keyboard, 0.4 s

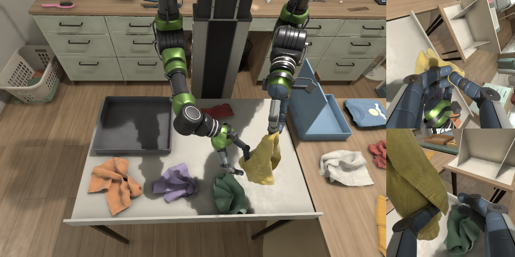R 180 655 289, 56 50 -66, -76 0 -65, 24, tips 0 -21 146, 12 20 147, -12 20 147. L 236 488 329, 2 77 -64, -51 -55 -66, 0, tips 0 6 142, 12 -6 144, -12 -6 145. Base. Camera 868, 3 83 55, 100 -3 0

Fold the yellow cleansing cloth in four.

R> d2 x11 thumb 0 6 0 index 0 -5 0 middle 0 -5 0
